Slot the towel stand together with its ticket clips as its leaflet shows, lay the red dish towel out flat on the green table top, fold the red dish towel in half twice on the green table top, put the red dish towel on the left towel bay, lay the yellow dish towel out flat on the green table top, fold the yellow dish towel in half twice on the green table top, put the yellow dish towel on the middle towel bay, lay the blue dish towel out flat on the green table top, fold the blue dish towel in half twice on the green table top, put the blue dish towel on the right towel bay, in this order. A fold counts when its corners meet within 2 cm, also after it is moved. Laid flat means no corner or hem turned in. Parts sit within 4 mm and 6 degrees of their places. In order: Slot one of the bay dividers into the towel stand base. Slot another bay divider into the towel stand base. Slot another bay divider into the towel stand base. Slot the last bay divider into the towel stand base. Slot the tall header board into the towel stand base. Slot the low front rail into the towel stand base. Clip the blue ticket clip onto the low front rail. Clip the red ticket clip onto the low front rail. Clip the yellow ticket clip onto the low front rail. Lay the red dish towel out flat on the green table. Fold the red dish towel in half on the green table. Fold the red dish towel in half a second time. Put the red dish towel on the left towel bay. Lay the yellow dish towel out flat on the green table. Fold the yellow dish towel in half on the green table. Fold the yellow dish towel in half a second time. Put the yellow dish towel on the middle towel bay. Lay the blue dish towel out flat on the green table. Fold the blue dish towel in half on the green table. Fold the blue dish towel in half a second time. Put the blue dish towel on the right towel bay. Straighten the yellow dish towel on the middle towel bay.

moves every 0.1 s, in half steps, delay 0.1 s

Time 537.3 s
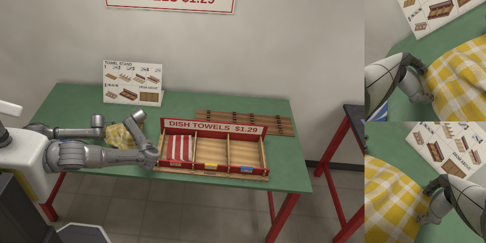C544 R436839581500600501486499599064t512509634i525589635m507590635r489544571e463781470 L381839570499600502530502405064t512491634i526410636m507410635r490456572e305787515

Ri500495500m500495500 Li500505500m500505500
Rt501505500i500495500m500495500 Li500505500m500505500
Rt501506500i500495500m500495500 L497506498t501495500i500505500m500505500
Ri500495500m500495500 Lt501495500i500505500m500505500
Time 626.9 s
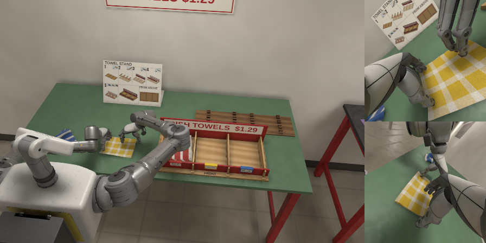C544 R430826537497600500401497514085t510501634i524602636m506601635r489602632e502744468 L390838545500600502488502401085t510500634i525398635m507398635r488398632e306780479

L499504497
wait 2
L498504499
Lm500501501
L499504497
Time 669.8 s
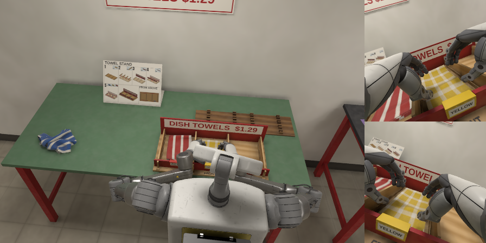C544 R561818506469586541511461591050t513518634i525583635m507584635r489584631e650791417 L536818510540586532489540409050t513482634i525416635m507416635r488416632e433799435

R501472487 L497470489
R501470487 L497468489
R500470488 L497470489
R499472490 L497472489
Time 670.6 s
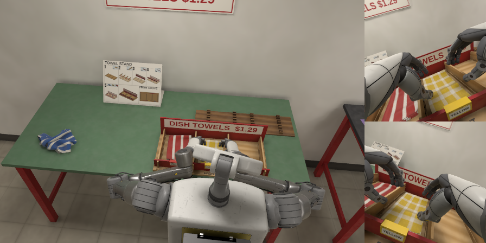C544 R561808503469586541511461591050t513518634i525583635m507584635r489584631e652787419 L535808506540586532489540409050t513482634i525416635m507416635r488416632e431795437

hold
hold
hold
R505492499498500496500e505486512 L492492502496498502500
R512484500494502494500e509472521 L483484506493498508500
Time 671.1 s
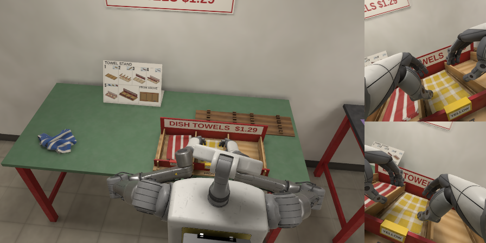C544 R561808503469586541511461591050t513518634i525583635m507584635r489584631e652787419 L535807506540586532489539409050t513482634i525416635m507416635r488416632e430795438

R522472501486504492500 L470474513488496514500e484450539
R531464502479506488500 L455464518483496518500e479434548
R536460505475506483500 L441462526480496523500e474424550
R540462507474506481500 L433466533478494527500e475418548
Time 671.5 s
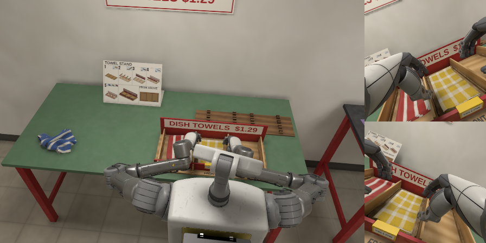C544 R567802503477592531512471595050t513518634i525583635m507584635r489584631e655779424 L527802509530592524488528405050t513482634i525416635m507416635r488416632e427786444

R543468509475504479500 L428472542478494527500e473416542
R542476510477504480500 L425480547480496528500
R540480511479504481500 L426484545481498526500
R535484511480502482500 L433486540483498522500
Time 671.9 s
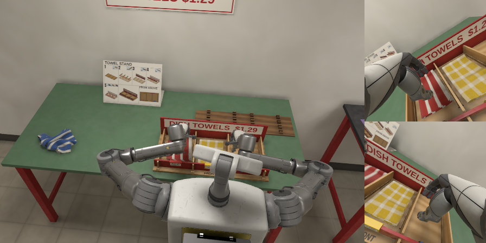C544 R577797505492599515512486598050t513518634i525583635m507584635r489584631e657765432 L510798518511599509487510401050t513482634i525416635m507416635r488416632e421769453

R527488506486502488500 L452492528487498518500
R517490503492502491500 L471494518491498511500
R509496501 L487494506
L496498500
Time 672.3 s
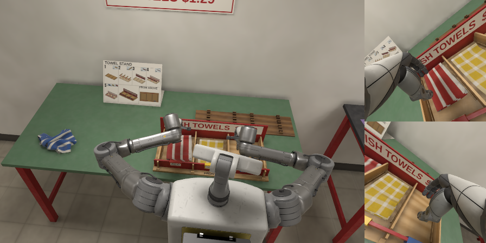C544 R582795507501600506512494599050t513518634i525583635m507584635r489584631e657758436 L500796523501600499488499401050t513482634i525416635m507416635r488416632e419760456

hold
R499498497
L501498498
B500503500
B500508500
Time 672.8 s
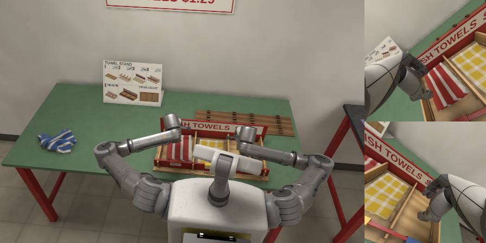C544 R582795507501600506512494599050t513518634i525583635m507584635r489584631e657758436 L500796523500600500488500401050t513482634i525416635m507416635r488416632e419760456

B500515500
B501521500
B501527500
B501533500
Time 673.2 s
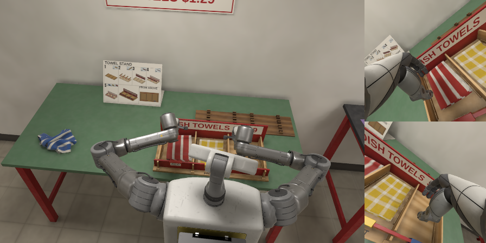C544 R577795507501600506512494599050t513518634i525583635m507584635r489584631e652758437 L495796524500600500488500401050t513482634i525416635m507416635r488416632e413760456

B501539500
B501544500
B501548500
B501553500
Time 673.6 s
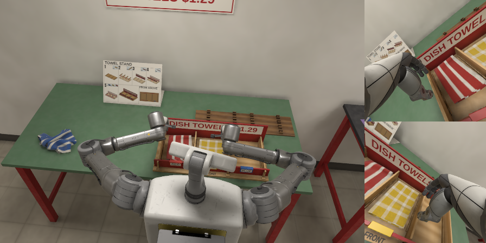C544 R561795510501600506512494599050t513518634i525583635m507584635r489584631e636758439 L479796526500600500488500401050t513482634i525416635m507416635r488416632e397760459

B501557500
B501561500
B501564500
B501567500
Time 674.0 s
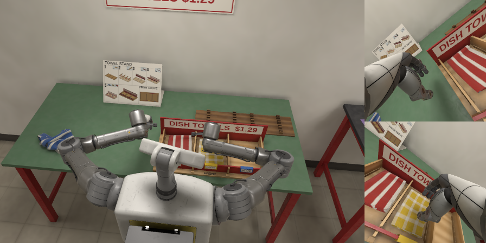C544 R537795513501600506512494599050t513518634i525583635m507584635r489584631e611758443 L455796530500600500488500401050t513482634i525416635m507416635r488416632e373760462

B502570500
B502572499
B502573499
B501574500
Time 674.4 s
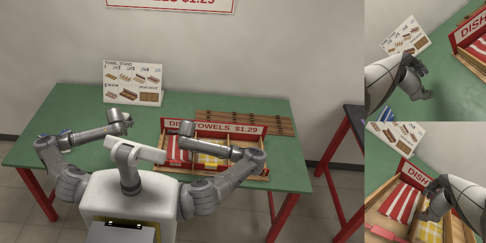C544 R507795517501600506512494599050t513518634i525583635m507584635r489584631e582758447 L425796534500600500488500401050t513482634i525416635m507416635r488416632e344760466

B501574500
B502575500
B502574500
B502572500
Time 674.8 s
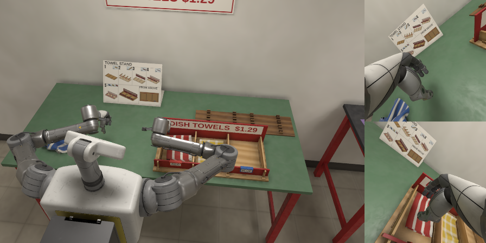C544 R476795521501600506512494599050t513518634i525583635m507584635r489584631e550758451 L394796538501600500488500401050t513482634i525416635m507416635r488416632e312760471

B501570500
B501569500
B501565500
B502562500
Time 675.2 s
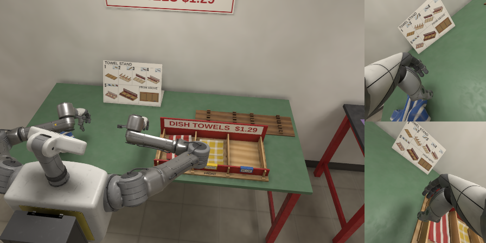C544 R445795525501600506512494599050t513518634i525583635m507584635r489584631e520758455 L363796542501600500488500401050t513482634i525416635m507416635r488416632e282760475

B501558500
B501555500
B501550500
B501545500
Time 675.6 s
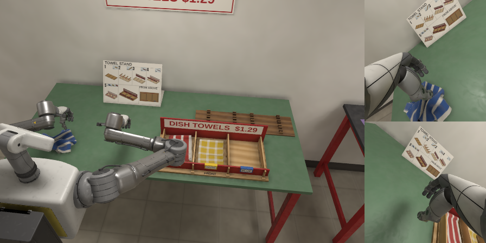C544 R420795529501600506512494599050t513518634i525583635m507584635r489584631e495758458 L338797546501600499488500401050t513482634i525416635m507416635r488416632e256760478

B501540500
B501535500
B501529500
B500523500
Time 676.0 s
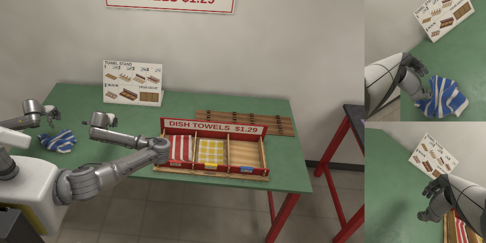C544 R402795531501600506512494599050t513518634i525583635m507584635r489584631e477758461 L320796548501600500488500401050t513482634i525416635m507416635r488416632e239760481

B500517500
B500511500
hold
hold
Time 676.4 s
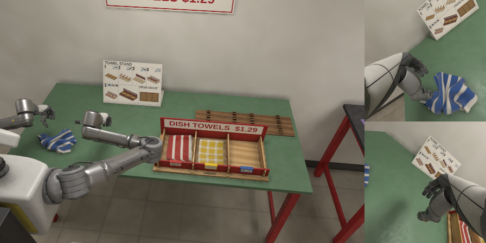C544 R394795532501600506512494599050t513518634i525583635m507584635r489584631e469758462 L312796549501600500488500401050t513482634i525416635m507416635r488416632e231760482

hold
Li500499500
Lt499506501i500493502m500496501r500505498
Lt497515501i500485502m500487501r499521488
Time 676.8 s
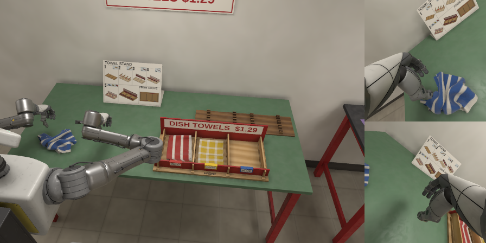C544 R395795532501600506513494599050t513518634i525583635m507584635r489584631e469758462 L313796549500600500488500401050t513482634i525416635m507416635r488416632e231760482

Lt496523500i500476500m500478501r500540464
Lt497521498i500483498m500476499r500533451
Lt498514497i500488497r502518455
Lm500492499
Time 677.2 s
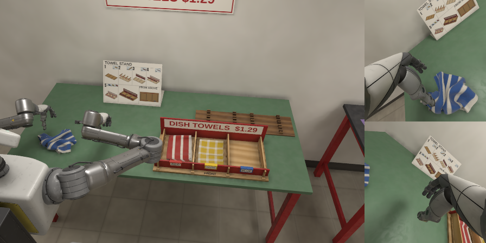C544 R394795532501600506512494599050t513518634i525583635m507584635r489584631e469758462 L312796549501600500488500401094t510504635i525392636m507396637r488454598e231760482

hold
Lt500501500m500499500r500500496
L498500499t501494501i501497499m500503500
L495506504497500501500t502490501i501501499m500507500
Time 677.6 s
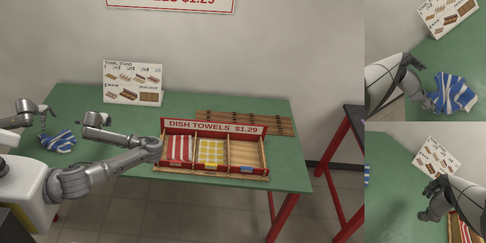C544 R394795532501600506512494599050t513518634i525583635m507584635r489584631e469758462 L312796549501600500488500401104t509510633i525393636m507388636r490457573e231760482

L494514510493498500500t502488501i500504499m500510500
L494526519488498500500t502489500i500505499m500511500
L494534527485498503500t501491500m500511500
L494538531482496503500t501496500i500504499m500505500
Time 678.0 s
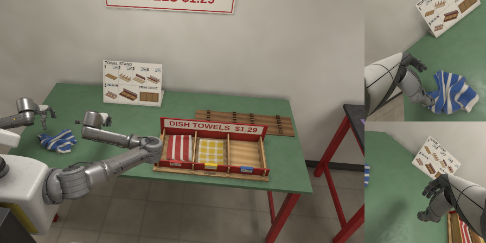C544 R395795532501600506512494599050t513518634i525583635m507584635r489584631e469758462 L311800552500600494489494401083t511498634i525398637m507398636r489457571e232761483

L496540532482496503500t500497500i500502499m500505500
L494544531483496502500i500503500
L496546528483498502500i500504500
L497546526485498503500t500498500i500502500
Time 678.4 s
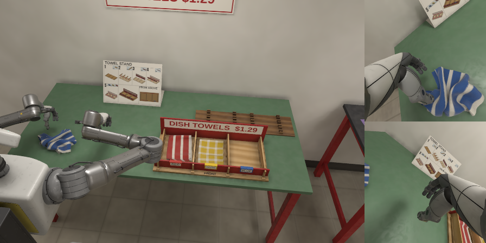C544 R395795532501600506512494599050t513518634i525583635m507584635r489584631e469758462 L310809558499598480492480402073t512493634i525402635m507405636r489457571e238761487

L498548524485498503500t500492500i500504500m500503499r500500498
L500548521486498501500t500499500i500501500m500501500r500500501
L501542519487498502500t500502500i500502500r500500501
L501536514492498502500m500499500r500500501
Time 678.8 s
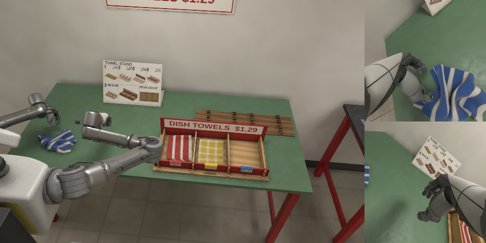C544 R395795532501600506512494599050t513518634i525583635m507584635r489584631e469758462 L309820563498595467493467406065t512488634i525406636m507408635r489457570e246764490

L500528507496500500500
L499522502498500499500
L499518497
L499516497
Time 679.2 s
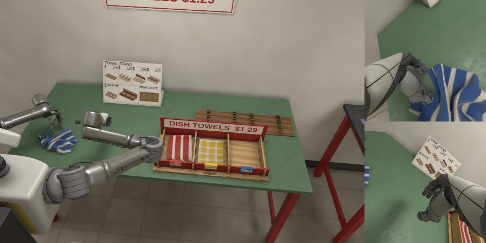C544 R395795532501600506512494599050t513518634i525583635m507584635r489584631e469758462 L309827566498593462494462408069t512492634i525407635m507407635r489457571e251765492

L501516498
L501516498
L500516496
L500514496e509500505
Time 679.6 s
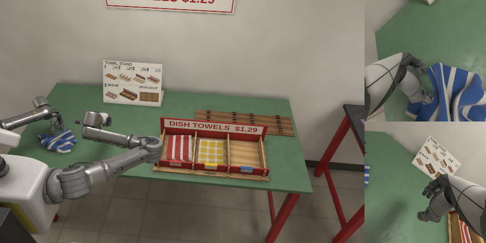C544 R395795532501600506512494599050t513518634i525583635m507584635r489584631e469758462 L309831566498593463494463407069t512492634i525407635m507407635r489457571e252767491

L502510497e509498505
L501504498
L499502497
L499500497
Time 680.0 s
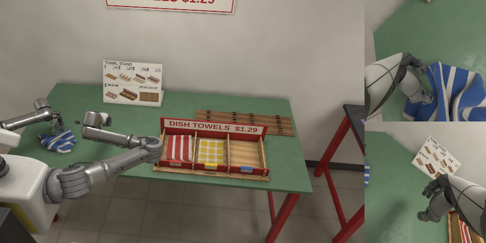C544 R395795532501600506512494599050t513518634i525583635m507584635r489584631e469758462 L310834565498593463494463407069t512492634i525407635m507407635r489457571e252768491

hold
hold
L501498498501500503500
L501500498500500504500
L503500499499500506500
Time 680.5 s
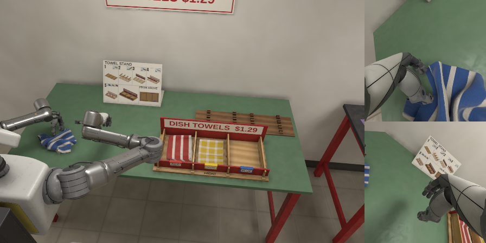C544 R395795532501600506512494599050t513518634i525583635m507584635r489584631e469758462 L309834565497593463494463407069t512492634i525407635m507407635r489457571e252768491

L504502498500500507500
L504500498501500505500
L501500498502500504500
L501500498501500503500
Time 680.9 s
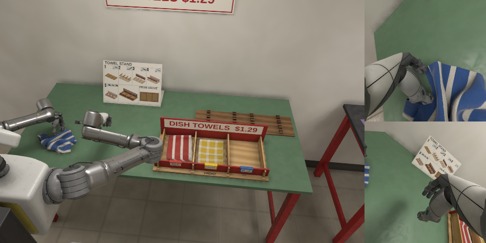C544 R395795532501600506512494599050t513518634i525583635m507584635r489584631e469758462 L310835566493593463496462407069t512492634i525407635m507407635r489457571e255768492

hold
hold
L499498497
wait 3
L498498496
hold
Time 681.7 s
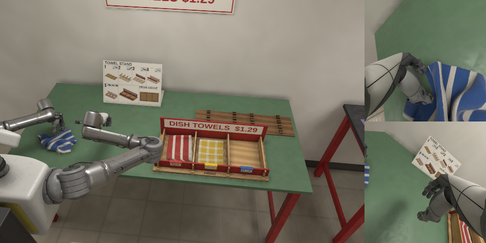C544 R395795532501600506512494599050t513518634i525583635m507584635r489584631e469758462 L310835566492593463496463407069t512492634i525407635m507407635r489457571e255768492

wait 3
L499500497
L499502497
L500502496
hold
Li501499500
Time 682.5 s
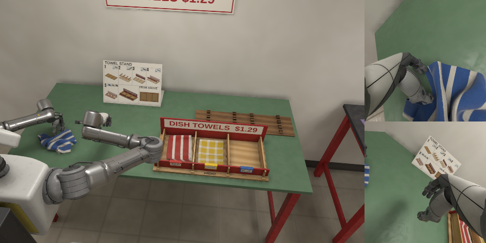C544 R395795532501600506512494599050t513518634i525583635m507584635r489584631e469758462 L310835565492593463496463407069t512492634i525407635m507407635r489457571e255768492

L498502496
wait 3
L499502497500498500500
L496502500498496499500
L491502504497494501500i500498500
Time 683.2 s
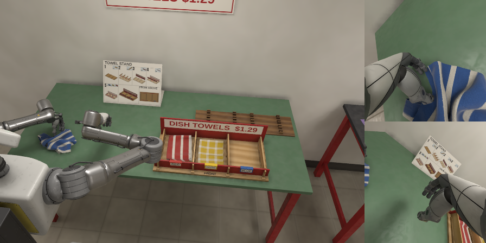C544 R395795532501600506512494599050t513518634i525583635m507584635r489584631e469758462 L310835565493593464497463407069t512492634i526407635m507407635r489457571e255768492

L485502510499492502500
L481504512500488500500
L477504512498486499500i500496500
L474504513497484501500
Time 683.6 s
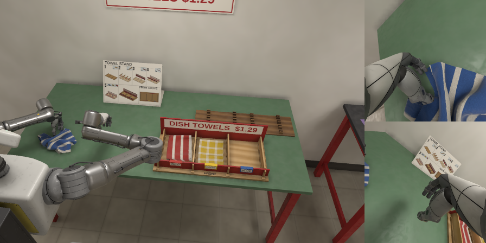C544 R395795532501600506512494599050t513518634i525583635m507584635r489584631e469758462 L308835567495593463502463407068t512492634i526409635m507407635r489457571e255768492

L472506512499484502500i500495500
L473506510500484500500i499494500
L472506509499484502500i499493500
L472508509497484501500
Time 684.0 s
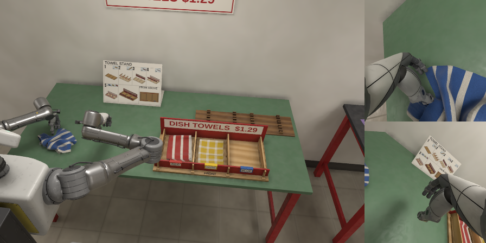C544 R395795532501600506512494599050t513518634i525583635m507584635r489584631e469758462 L303835570500593463512463408068t512492634i526409635m507407635r489457571e255768492

L474508508497484501500i500492500
L478508506499486502500i500491500
L484506504499492502500i500490500
L487506502497496501500i500489500
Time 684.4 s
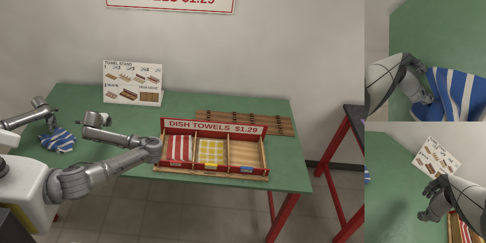C544 R395795532501600506512494599050t513518634i525583635m507584635r489584631e469758462 L298835573504593463522463410067t512492634i525410635m507407635r489457571e255768492

hold
L498508496497498501500i500489500
L498508496i500489499
Li500489499
L498506496t500499500i500497500m500501500
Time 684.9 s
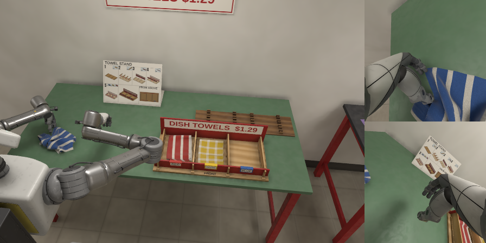C544 R395795532501600506512494599050t513518634i525583635m507584635r489584631e469758462 L297835573504593463523463410068t512492634i525408635m507407635r489457571e255768492

L498504496499500502500t500494500i500501500m500503500r500500499
L499498495502502501500t500499500i501500500m500501500r500499500
L500490493504502500500i500499500r500500501
L502486492512506500500t500502500r500500501
L505484491519508499500
